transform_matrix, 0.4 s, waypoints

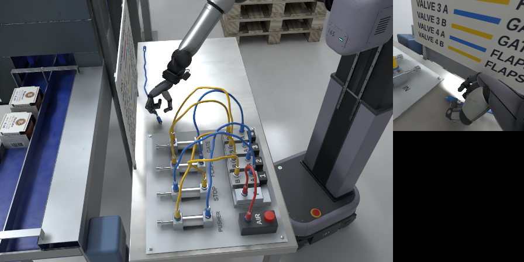R 680 -146 30, 13 54 -83, 98 -22 1, 13, tips 14 22 90, 14 57 91, 5 37 63, -9 34 56. Base. Camera 941 719 893, -29 -62 -73, -91 42 -1
matrix: 0.176 0.975 0.133 0.680 0.815 -0.220 0.537 -0.146 0.553 0.014 -0.833 0.030; gripper: 0.013; thumb: 0.014 0.022 0.090; index: 0.014 0.057 0.091; middle: 0.005 0.037 0.063; ring: -0.009 0.034 0.056
base: 0.000 0.000 0.000

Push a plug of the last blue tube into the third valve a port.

matrix: 0.034 0.999 0.017 0.685 0.860 -0.038 0.509 -0.158 0.509 -0.003 -0.861 0.030; gripper: 0.014; thumb: 0.014 0.021 0.091; index: 0.014 0.058 0.091; ring: -0.009 0.034 0.055
